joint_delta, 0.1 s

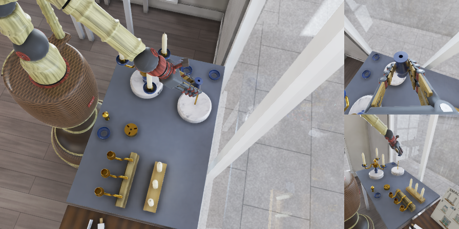R joints -4 -5 40 95 -122 -19 -80, 681 125 306, 58 32 -75, 52 -85 5, 40. Torso joints 242. Camera 762 -411 1247, -11 38 -92, 92 39 5

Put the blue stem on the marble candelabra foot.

R505481622394647428304491
